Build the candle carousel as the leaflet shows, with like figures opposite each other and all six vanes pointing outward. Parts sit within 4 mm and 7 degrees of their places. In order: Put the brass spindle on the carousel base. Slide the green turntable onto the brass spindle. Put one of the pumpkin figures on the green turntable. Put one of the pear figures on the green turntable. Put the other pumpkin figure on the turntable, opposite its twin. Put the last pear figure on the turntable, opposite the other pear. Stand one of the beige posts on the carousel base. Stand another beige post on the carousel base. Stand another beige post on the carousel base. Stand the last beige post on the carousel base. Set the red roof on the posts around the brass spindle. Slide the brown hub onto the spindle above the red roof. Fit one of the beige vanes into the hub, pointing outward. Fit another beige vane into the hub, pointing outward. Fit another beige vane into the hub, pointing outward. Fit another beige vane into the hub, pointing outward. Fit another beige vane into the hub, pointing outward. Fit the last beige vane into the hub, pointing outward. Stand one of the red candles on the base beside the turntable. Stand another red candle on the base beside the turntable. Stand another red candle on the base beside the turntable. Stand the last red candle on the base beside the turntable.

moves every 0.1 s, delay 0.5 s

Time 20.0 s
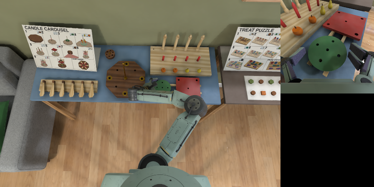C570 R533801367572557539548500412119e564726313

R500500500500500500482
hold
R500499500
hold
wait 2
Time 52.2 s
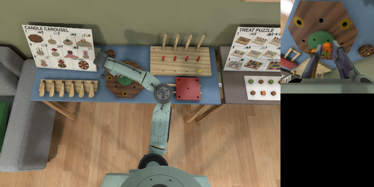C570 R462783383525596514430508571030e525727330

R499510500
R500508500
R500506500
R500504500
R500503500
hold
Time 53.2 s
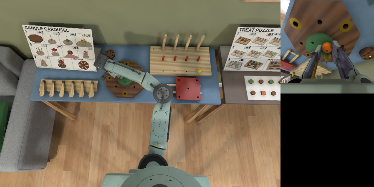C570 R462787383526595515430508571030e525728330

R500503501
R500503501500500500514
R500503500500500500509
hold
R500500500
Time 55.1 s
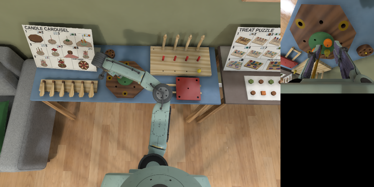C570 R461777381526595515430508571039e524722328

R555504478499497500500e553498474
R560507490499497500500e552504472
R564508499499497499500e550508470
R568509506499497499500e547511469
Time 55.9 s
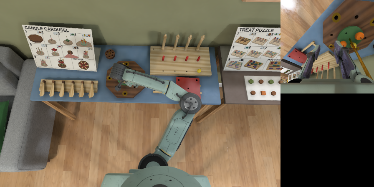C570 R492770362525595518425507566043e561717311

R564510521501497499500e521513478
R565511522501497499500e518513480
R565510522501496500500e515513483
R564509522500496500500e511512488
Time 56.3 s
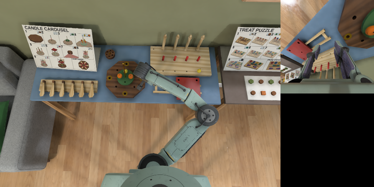C570 R520774368524595518422508562043e577723299

R565509523501496499500e509511490
R562509522501497499500e505511496
R563508522501498499500e503511499
R553506519e500508503
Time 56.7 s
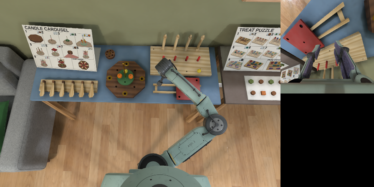C570 R547779377523595520419508557043e585729290

R543504516e498505506
R528503511
R516501507
R507500504
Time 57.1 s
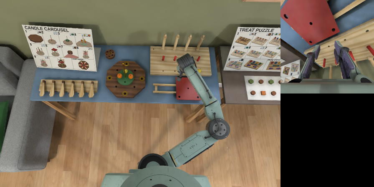C570 R574782387522595520416508553043e588734288

R502500502
R500500501
hold
hold
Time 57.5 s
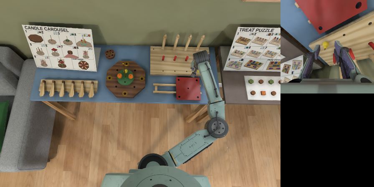C570 R590784393522595521415508553043e587736290

R500500500
hold
hold
R501506501
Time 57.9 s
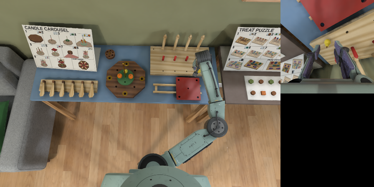C570 R592784393523595521415508553043e587736291

R503513503
R505519505
R505521505500499500500
R504519504
R503516503
R503510503
R502505502500500500474
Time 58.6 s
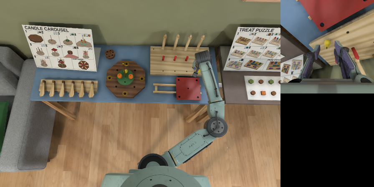C570 R592788394522595521416508553043e587738292

hold
hold
hold
R500499500
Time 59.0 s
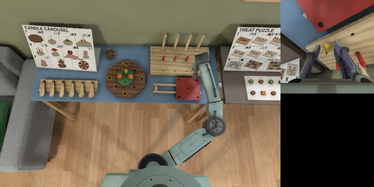C570 R594795396522595521415508552043e587742293

hold
hold
hold
R500496500500500500504e499494501
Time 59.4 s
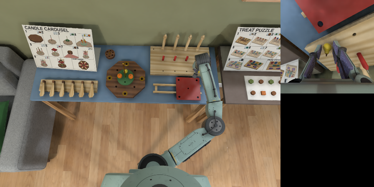C570 R594796396522595521415508552026e587743293

R499491500
R497486499
R492485498
R480486495500498500500
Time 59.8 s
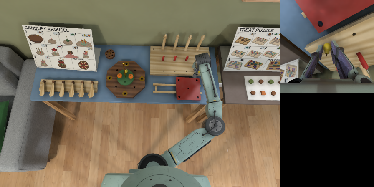C570 R594796396522595521415508552024e587743293

R466489492500495500500
R452490489500489500500e504491491
R442492487499483501500e503491492
R434493485499475501500e503494493
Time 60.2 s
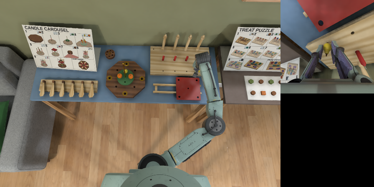C570 R594792396522595522415508552024e586739293

R432494484499470501500e502498496
R433493484499468501500e501499498
R431493483499467501500
R432493484499468501500
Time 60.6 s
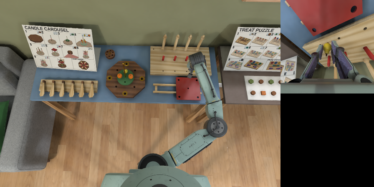C570 R578787392520595524410508542024e588736289

R430493484499467500500e493500512
R430493484499467500500e490498516
R429493485499467501500e487502521
R429495487499467501500e483505526
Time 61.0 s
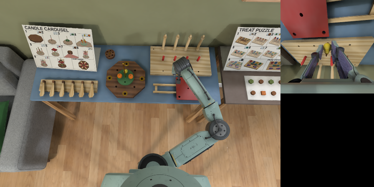C570 R550784385509595530400508501024e588735288

R430498489499468501500e478504530
R430500493500472500500e473503533
R432503497500478500500e468502535
R440505501500486501500e468503532
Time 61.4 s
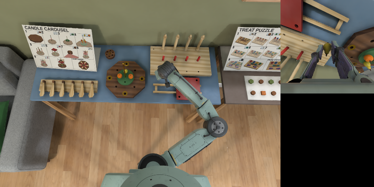C570 R521781377495595530411509456024e584735295

R452505503500493501500e472501525
R468504503500497501500e479500517
R480503502
R491502502
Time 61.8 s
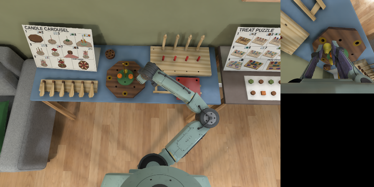C570 R492780373483596524437508423024e573737308

R497501501
hold
hold
hold
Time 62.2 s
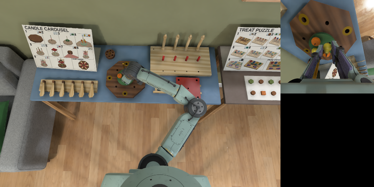C570 R473782373480596521445507416024e563737316

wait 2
R500506500501500499500
R500511500
R500511499500500499500
R500507500
R500505500
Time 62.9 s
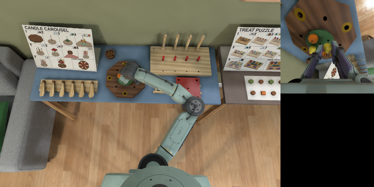C570 R472782374480596521445507417024e562737317

R500505500
hold
hold
hold
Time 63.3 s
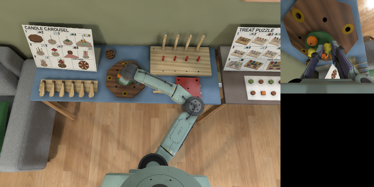C570 R472786374481596522445508417024e562738317

hold
R500501500500499500500
R501503500500497500500
R501504501500496500500
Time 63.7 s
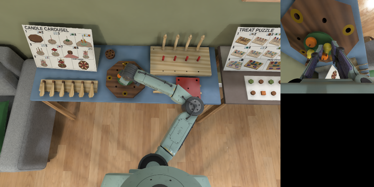C570 R472788374481596522445508417024e562739317

R501504501500497500515
R501502500500499500509
hold
hold
hold
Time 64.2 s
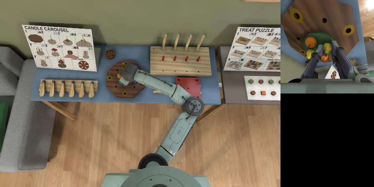C570 R472788374481596521448508415024e563740317

hold
R499494500
R500488499
R502482498e502490497
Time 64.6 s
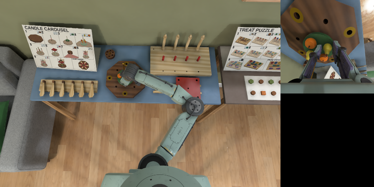C570 R473789374480596521449508414034e563741317

R505479497500499500500e503485495
R512475501502498498500e506487493
R520475506503495496508e507488492
R530477516507488491500e507486491
R536481524511482486500e507484490
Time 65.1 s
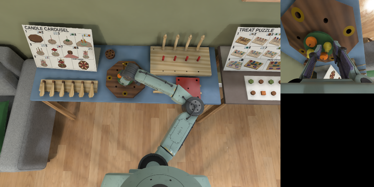C570 R473786373480596521449508414034e563739317

R538488530514476480500e504485492
R538495535515473475500e502486494
R536500538514472472500e498487497
R535502538512472471500e497488498
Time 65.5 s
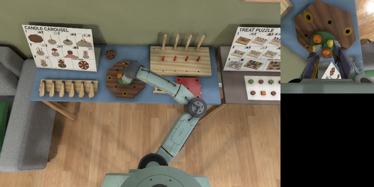C570 R479776375483596523454513412036e566733314

R534504538510473469500e495489500
R533504539509474468500e494489501
R533505539507475466500e491490503
R534506539506477464500e492500506
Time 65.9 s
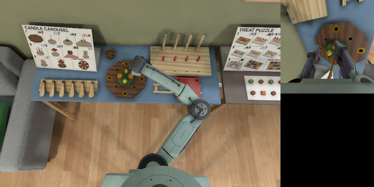C570 R494771388500592539495539408042e566727311

R535507541504479464500e492507509
R534508541502481465500e490508511
R532508538500486472500e489505510
R527508533500491481500e491507509
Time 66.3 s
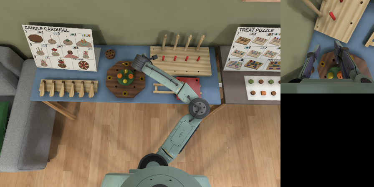C570 R509773405520581556548541423042e564722311

R519506524501495490500e494505506
R511506515e497505504
R505503507
R502501503500500500500
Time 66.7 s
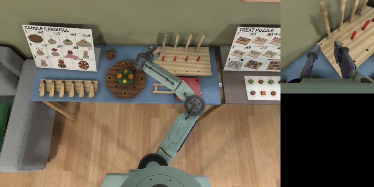C570 R523776422538563568582511443042e560725315

hold
hold
hold
R503504505
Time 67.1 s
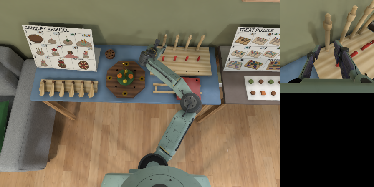C570 R530778431542558570586500448042e558727317

R506508510
R508512514
R508513515
R508512514
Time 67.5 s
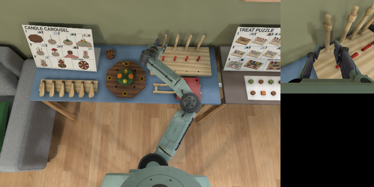C570 R530778431542558570586500449042e558727317

R507509511500500500467
R505506507
R502503504
hold
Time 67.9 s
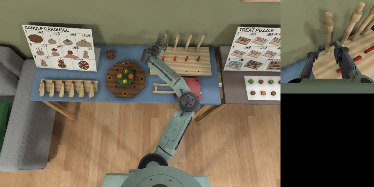C570 R533782437542558570586500448042e556731319

R500500500
hold
hold
hold
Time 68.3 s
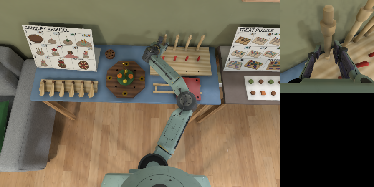C570 R535785440542558570586500448030e555734321

R500496500
R500491500
R500485500
R498480499
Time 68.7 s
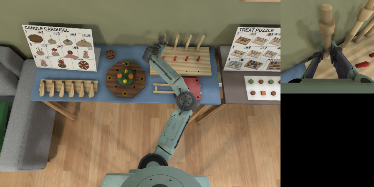C570 R535785440542558570586500448017e555734321

R489474495
R477470490e494480497
R463463484500498500500e491474497
R455459480500496500500e493479497
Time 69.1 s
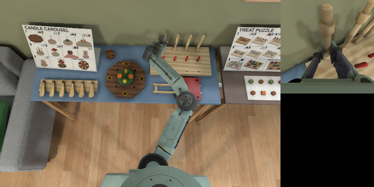C570 R535782440542558570586500448016e555732320

R450457478500493500500e497488497
R448459478500490500500e499497499
R444462476500488500500e497496500
R442469475500488500500e494502504
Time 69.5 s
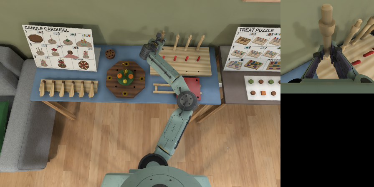C570 R527769436541557571586500450016e553725319

R439477474500488500500e489502507
R436486474500488500500e484498508
R433494473500487499500e481496508
R434504472500487500500e480499509
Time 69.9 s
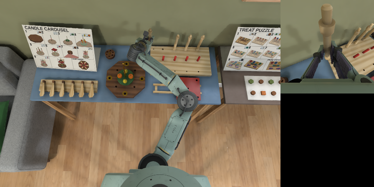C570 R505752426531557576592500462016e552721318

R442517474499488500500
R452527476499490500500
R466538479500491500500
R478546480500493501500
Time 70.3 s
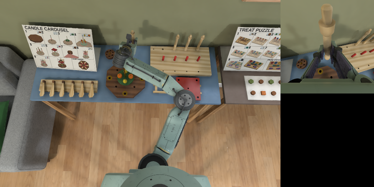C570 R479745414518557580598500478016e546720321

R491550485500495501500e508521503
R499546489499497500500
R503534493
R503519496
